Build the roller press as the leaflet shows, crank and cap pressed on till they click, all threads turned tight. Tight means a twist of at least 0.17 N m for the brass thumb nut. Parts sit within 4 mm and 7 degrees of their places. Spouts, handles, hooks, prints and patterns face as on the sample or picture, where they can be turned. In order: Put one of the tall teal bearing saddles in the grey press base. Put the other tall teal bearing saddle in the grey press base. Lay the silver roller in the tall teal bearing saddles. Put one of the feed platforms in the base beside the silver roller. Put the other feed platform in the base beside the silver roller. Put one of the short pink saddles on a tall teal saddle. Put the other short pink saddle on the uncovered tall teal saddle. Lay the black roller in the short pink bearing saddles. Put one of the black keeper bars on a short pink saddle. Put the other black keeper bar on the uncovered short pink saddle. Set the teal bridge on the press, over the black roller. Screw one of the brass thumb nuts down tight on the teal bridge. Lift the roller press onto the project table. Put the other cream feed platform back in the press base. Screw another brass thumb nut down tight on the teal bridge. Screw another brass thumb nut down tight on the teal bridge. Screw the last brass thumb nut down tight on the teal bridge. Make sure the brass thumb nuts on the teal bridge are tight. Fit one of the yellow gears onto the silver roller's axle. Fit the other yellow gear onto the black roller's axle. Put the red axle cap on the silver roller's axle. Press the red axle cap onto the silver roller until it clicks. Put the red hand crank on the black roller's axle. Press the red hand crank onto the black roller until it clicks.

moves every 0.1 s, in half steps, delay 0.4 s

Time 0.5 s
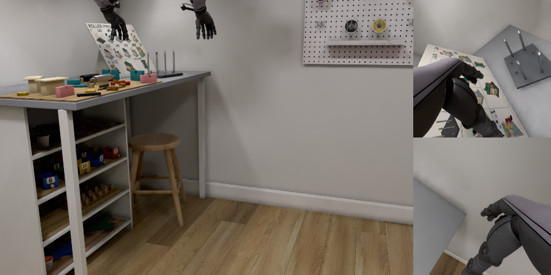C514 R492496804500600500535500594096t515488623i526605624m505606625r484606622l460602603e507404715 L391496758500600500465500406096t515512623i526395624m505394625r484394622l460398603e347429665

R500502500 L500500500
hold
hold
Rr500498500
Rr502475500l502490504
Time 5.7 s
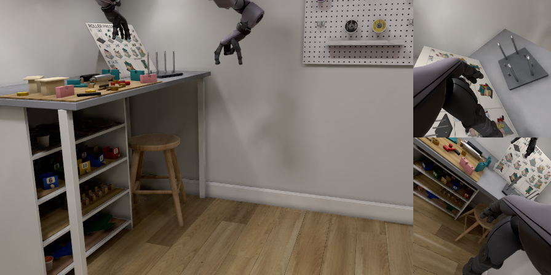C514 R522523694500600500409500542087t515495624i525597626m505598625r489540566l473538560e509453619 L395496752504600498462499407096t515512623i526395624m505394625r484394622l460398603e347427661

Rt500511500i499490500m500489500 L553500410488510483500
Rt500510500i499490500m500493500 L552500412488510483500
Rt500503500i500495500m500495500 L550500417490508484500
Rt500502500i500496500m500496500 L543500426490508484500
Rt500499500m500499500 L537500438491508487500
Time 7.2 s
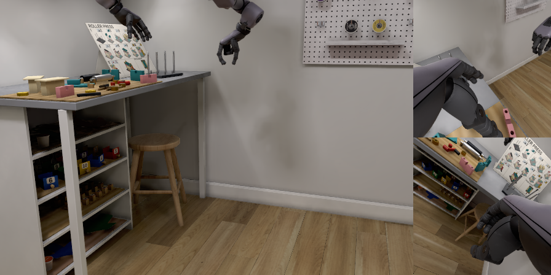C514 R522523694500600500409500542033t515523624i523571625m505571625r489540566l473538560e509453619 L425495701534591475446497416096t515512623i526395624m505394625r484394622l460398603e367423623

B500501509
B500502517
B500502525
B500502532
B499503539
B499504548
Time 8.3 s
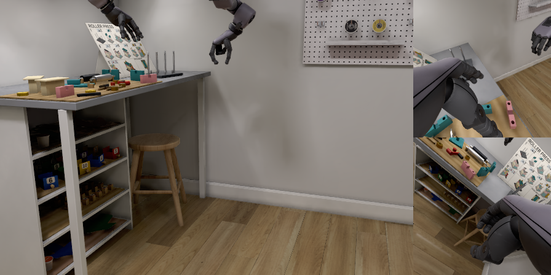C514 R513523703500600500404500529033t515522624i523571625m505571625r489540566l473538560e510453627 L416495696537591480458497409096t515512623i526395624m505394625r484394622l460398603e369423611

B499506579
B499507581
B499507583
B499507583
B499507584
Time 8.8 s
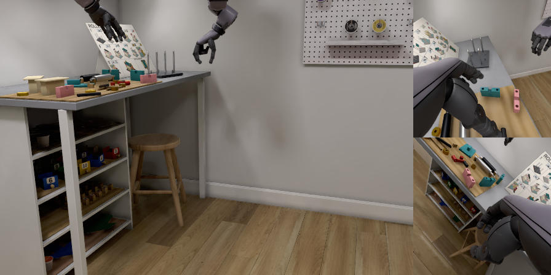C514 R494523715500600500400500504033t515522624i523571625m505571625r489540566l473538560e510453641 L402495685541591490481497402096t515512623i526395624m505394625r484394622l460398603e378423590

B499507585
B499507584
B499507581
B499507578
B499506574
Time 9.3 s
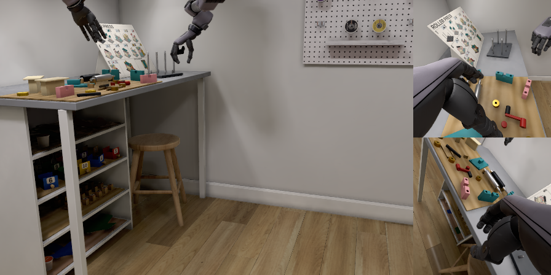C514 R468523724501600500404500473033t515522624i523571625m505571625r489540567l473538560e506453658 L390495667542591503512497401096t515512623i526395624m505394625r484394622l460398603e395423569

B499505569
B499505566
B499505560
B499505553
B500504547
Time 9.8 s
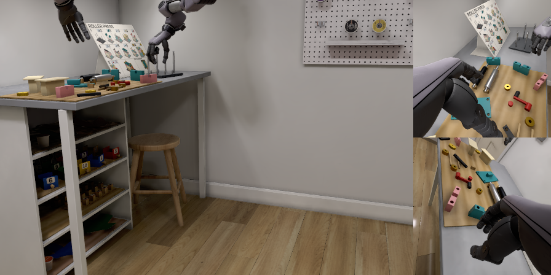C514 R441523723500600500416500446033t515522624i523571625m505571625r489540567l473538560e496453672 L383495646539591515541497409096t515512623i526395624m505394625r484394622l460398603e417423555

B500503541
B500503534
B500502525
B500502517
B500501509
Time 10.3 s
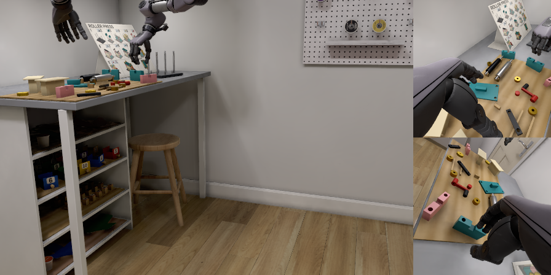C514 R422523718500600500429500429033t515522624i523571625m505571625r489540567l473538560e487453680 L382495630535591523560497420096t515512623i526395624m505394625r484394622l460398603e435423548

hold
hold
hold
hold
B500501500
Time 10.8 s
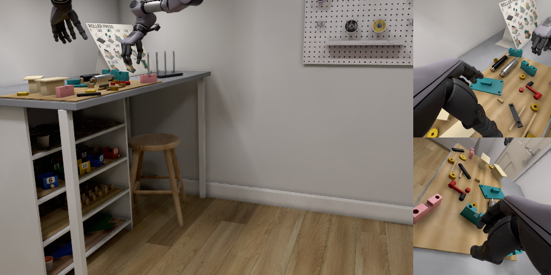C514 R415523715500600500436500423033t515522624i523571625m505571625r489540567l473538560e483453683 L383495624533591526566497425096t515512623i526395624m505394625r484394622l460398603e443423547

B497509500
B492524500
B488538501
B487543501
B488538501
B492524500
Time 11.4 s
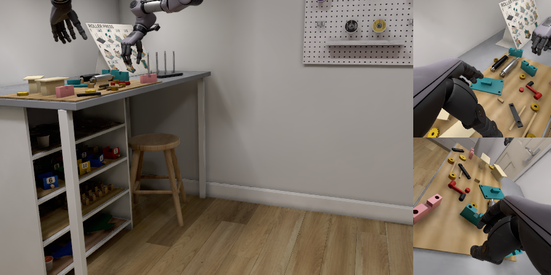C514 R415523715500600500436500423033t515522624i523571625m505571625r489540567l473538560e483453682 L382495624533591526566497425096t515512623i526395624m505394625r484394622l460398603e442423546

hold
hold
hold
hold
hold
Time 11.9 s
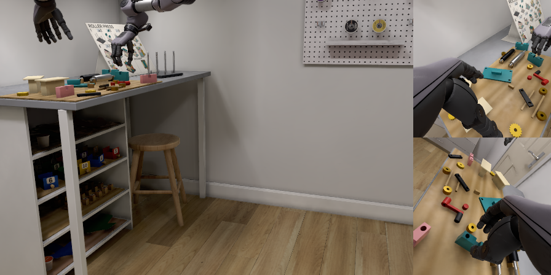C514 R408523695500600500436500423033t515522624i523571625m505571625r489540567l473538560e477453663 L376495604533591526566497425096t515512623i526395624m505394625r484394622l460398603e436423527

hold
R469498518500504500500
R443498534500508500500
R455498529
R486500511
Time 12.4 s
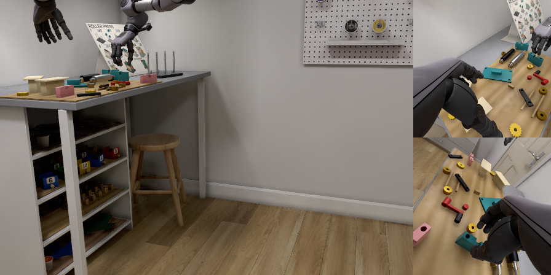C514 R409523696500600500436500423033t515522624i523571625m505571625r489540567l473538560e477453664 L376495605533591526566497425096t515512623i526395624m505394625r484394622l460398603e436423528

R501500498500502500500
hold
R500500500
hold
hold
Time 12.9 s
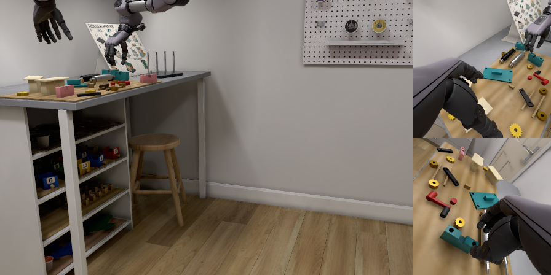C514 R401523701500600500433500426033t515522624i523571625m505571625r489540567l473538560e470455668 L376495605533591526566497425096t515512623i526395624m505394625r484394622l460398603e436423528

R500516500500498500500
R500532500
R500538500500496500500
R500538500t500503500i500498500m500498500
R500530500501498503500t500506500i499495500m500495500
R500518500i499495500m500495500
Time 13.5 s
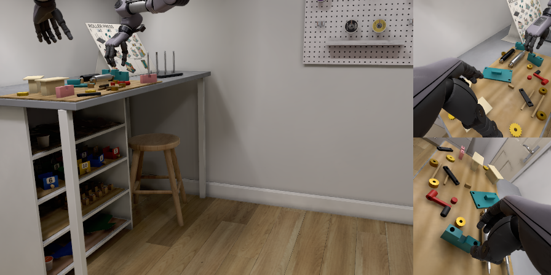C514 R401525701500600500433500426033t515522624i523571625m505571625r489540567l473538560e470455668 L376495604533591526566497425096t515512623i526395624m505394625r484394622l460398603e436423528

Rt500505500i499494500m500495500
Rt500505500i499494500m500495500
R500500500i499494500m500495500
Rt500504500i499494500m500495500
Ri500498500m500495500
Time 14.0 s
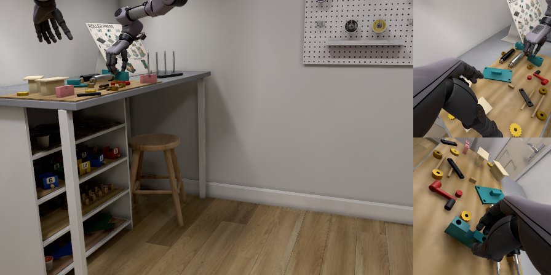C514 R401533701499600500435500424023t515528624i522566626m505566625r489540567l473538560e467455669 L376495604533591526566497425096t515512623i526395624m505394625r484394622l460398603e436423528

Rt500501500i500498500m500499500
Rt501510497i500494498m500497498r500500499l500500499
R500502500t501518494i499490496m500494496r500500497l500500497
R500498500t502523491i499488495m500490495
R500478500r500500497l500500497
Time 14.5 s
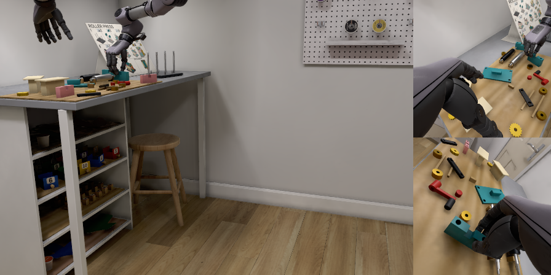C514 R401532701499600500435500424014t515531625i522560626m505560626r489540567l473538560e467455669 L376495605533591526566497425096t515512623i526395624m505394625r484394622l460398603e436423528

R499454502t503521492i499488496r500500497l500500498
R502434505500508500500r500500497l500500498
R506428514500520500500r500500497l500500498
R517444529498540499500
R523464543498558499500r500501497l500501498
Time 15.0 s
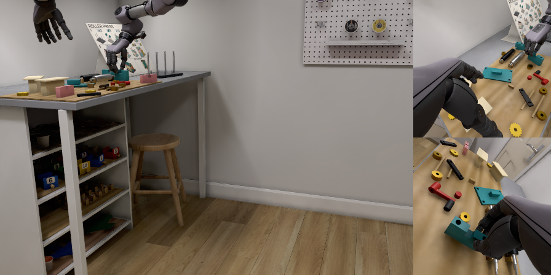C514 R401529701499600500435500424011t515533624i522559625m505560625r489540563l473538556e468455669 L376495604533591526566497425096t515512623i526395624m505394625r484394622l460398603e436423528

R527478549500568500500
R527480549500572500500
R527480549500572500500i499487495r500501498l500501498
R527478549502572501500
R528480547503570499500
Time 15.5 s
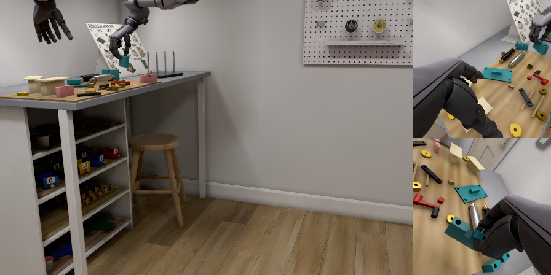C514 R404515708500600500413500450011t515533624i522559626m505560625r488541558l473538553e480453669 L376495605533591526566497425096t515512623i526395624m505394625r484394622l460398603e436423527

R528480547503570499500r500501499l500501499
R527480549503570499500
R526478551502572501500
R527480549502572501500
R527480549503570499500
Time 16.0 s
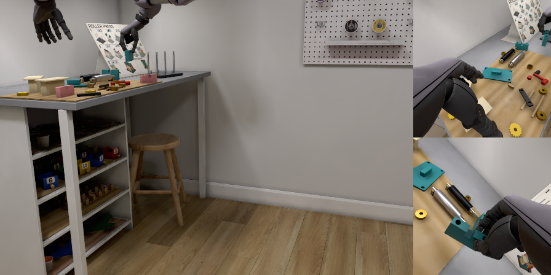C514 R412510721500600500401500514011t515533624i522559626m505560625r488542556l472539551e494449667 L376495604533591526566497425096t515512623i526395624m505394625r484394622l460398603e436423527

R527480549501570498500
R526480551501572498500
R526480551501572498500
R529480550502572496500
R527480549502570496500
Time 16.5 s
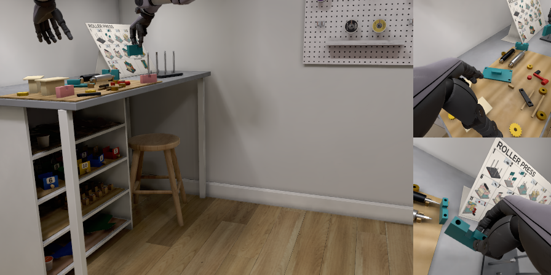C514 R419504734500600500430500571011t515533624i522559626m505560625r488543555l472540550e496448663 L376495604533591526566497425096t515512623i526395624m505394625r484394622l460398603e436423527

R528480552501572498500
R528486552501574498500
R529494550502572496500
R524500545502564496500
R523502540501558498500
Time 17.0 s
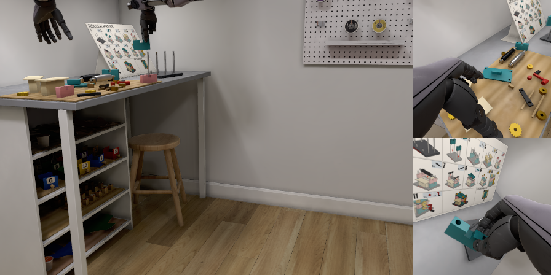C514 R426498747500600500488500599011t515533624i522559626m505560625r488543555l472540550e490450667 L376495604533591526566497425096t515512623i526395624m505394625r484394622l460398603e436423527

R518504531501546498500
R512508521499532497500
R506514510
R503514504500504500500
R500510500
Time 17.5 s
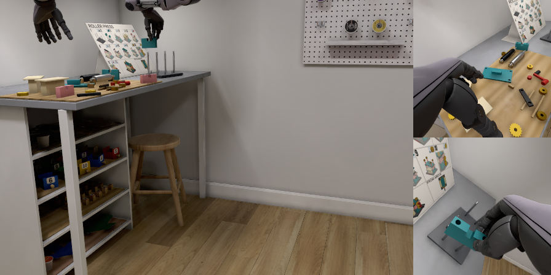C514 R433497759501600500546500589011t515533624i522559626m505560625r488543555l472540550e481453679 L376495605533591526566497425096t515512623i526395624m505394625r484394622l460398603e436423527

hold
hold
hold
hold
R502502501504502502500
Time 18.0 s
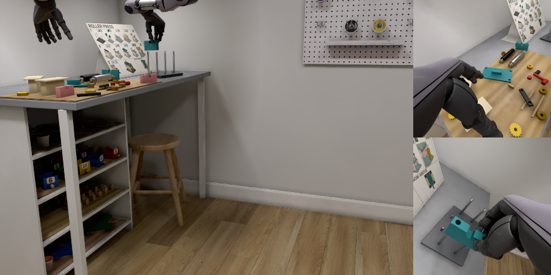C514 R434500761501600500554500584011t515533624i522559626m505560625r488543555l472540550e478453682 L376495604533591526566497425096t515512623i526395624m505394625r484394622l460398603e436423527

R504506502507502504500
R504510500
R503512499504500502500
R500512500
R500512500
R500510500
R500510500
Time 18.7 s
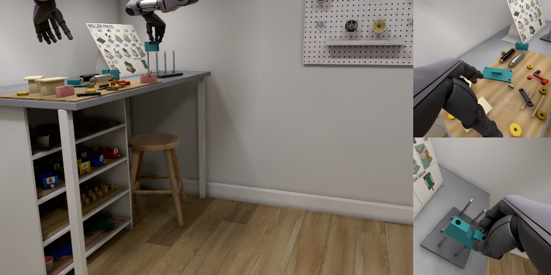C514 R434502761500600503555498584011t515533624i522559626m505560625r488543555l472540550e479453681 L376495604533591526566497425096t515512623i526395624m505394625r484394622l460398603e436423528

R500510500
R500512500
R500510500
R500506500
R499506502
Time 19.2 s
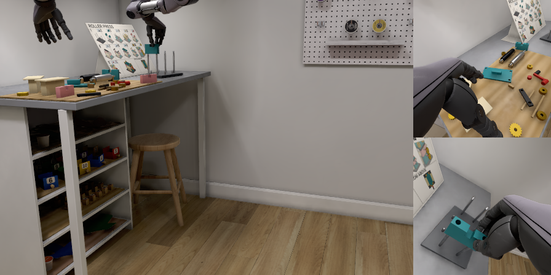C514 R434505761499600504555497584011t515533624i522559626m505560625r488543555l472540550e479453680 L376495604533591526566497425096t515512623i526395624m505394625r484394622l460398603e436423528

hold
R500500500
Rt504521492m500491496
hold
R500502500
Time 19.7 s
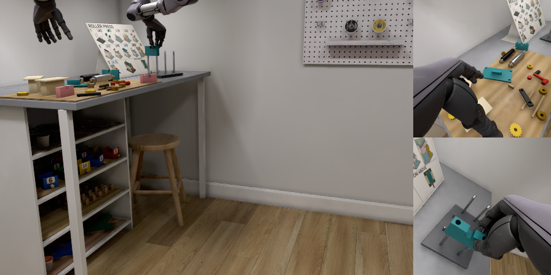C514 R434507761499600504555497583011t515533624i521559626m505559625r488543555l472540550e479453680 L376495604533591526566497425096t515512623i526395624m505394625r484394622l460398603e436423528

R500514500
R500530500
R500546500
R500558500
R500562500
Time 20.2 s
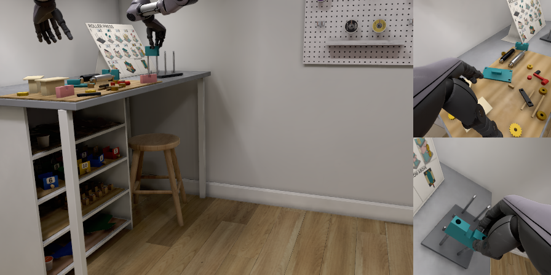C514 R434508761499600504555497584011t516533624i522559626m505559625r488543555l472540550e479453680 L376495604533591526566497425096t515512623i526395624m505394625r484394622l460398603e436423528

R500556500
R500548500
R500540500
R500530500
R500520500
